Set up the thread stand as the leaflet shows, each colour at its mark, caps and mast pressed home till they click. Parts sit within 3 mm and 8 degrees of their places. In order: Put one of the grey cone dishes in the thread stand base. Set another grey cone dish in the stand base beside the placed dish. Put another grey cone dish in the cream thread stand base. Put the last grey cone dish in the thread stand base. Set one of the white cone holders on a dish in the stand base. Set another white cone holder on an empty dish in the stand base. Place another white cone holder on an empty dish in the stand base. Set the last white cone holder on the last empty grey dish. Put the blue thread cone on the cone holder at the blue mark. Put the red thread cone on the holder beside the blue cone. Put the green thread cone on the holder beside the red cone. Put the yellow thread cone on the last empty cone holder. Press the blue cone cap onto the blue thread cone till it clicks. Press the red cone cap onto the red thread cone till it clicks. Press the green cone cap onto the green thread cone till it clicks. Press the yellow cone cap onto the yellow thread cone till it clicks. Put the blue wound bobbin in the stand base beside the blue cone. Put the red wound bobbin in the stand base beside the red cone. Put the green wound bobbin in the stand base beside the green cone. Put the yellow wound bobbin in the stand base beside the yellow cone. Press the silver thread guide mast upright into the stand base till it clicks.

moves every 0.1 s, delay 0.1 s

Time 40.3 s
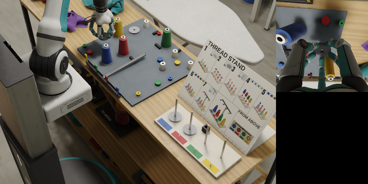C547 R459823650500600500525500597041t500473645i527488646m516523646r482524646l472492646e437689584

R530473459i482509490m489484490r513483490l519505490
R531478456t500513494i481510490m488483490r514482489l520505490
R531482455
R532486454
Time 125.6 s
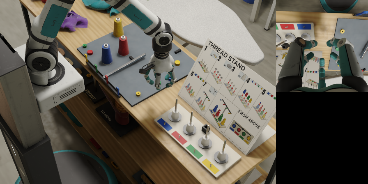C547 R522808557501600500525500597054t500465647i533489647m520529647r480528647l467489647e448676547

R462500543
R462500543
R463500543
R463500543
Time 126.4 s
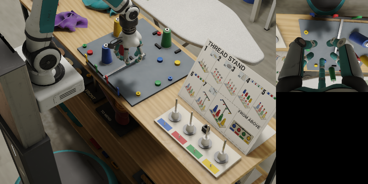C547 R490808594501600500525500597054t500465647i533489647m520529647r480528647l467489647e432671555

R463500544
R463501544
R464502542
R468506538
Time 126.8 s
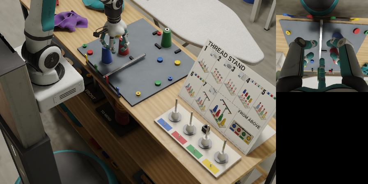C547 R473809613501600500525500597054t500465647i533489647m520529647r480528647l467489647e428671561

R474511531
R484513519
R493512509
R498507502
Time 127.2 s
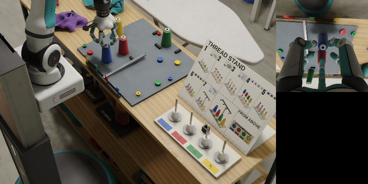C547 R462813626500600500525500597054t500465647i533489647m520529647r480528647l467489647e427673569

hold
hold
hold
hold
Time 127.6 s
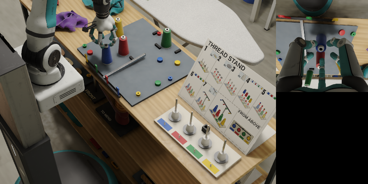C547 R461815627500600500525500597054t500465647i533489647m520529647r480528647l467489647e428674571

hold
R501499498
R502499497
hold
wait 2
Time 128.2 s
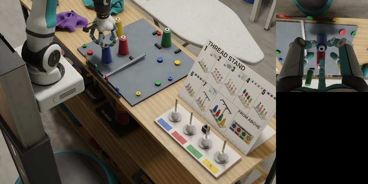C547 R462815627500600500525500597054t500465647i533489647m520529647r480528647l467489647e428674570

hold
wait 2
R500507499
R501515499
R501522499
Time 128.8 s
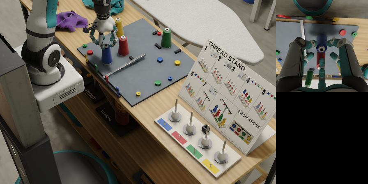C547 R462818627500600500525500597054t500465647i533489647m520529647r480528647l467489647e430675573

R500523499
R500519498
R500512498
R500506499
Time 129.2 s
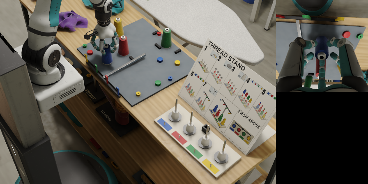C547 R462826627500600500525500597054t500465647i533489647m520529647r480528647l467489647e433678578

hold
hold
Rt500502500i498501500m499498500r501498500l502501500
Rt500506500i495502500m496495500r503495500l505502500
Rt500509500i492503500m495492500r505493500l508503500
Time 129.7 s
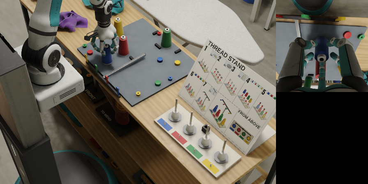C547 R462827627500600500525500597052t500466647i532489647m520528647r480527647l468490647e434679579

Rt500511500i490503500m493491500r507491500l510503500
Rt500506500i495502500m496495500r504495500l507502500
Rt500500499i494502499m498497499r500499499l505502499
Rt500505497i495502497m496494496r504493496l505501497
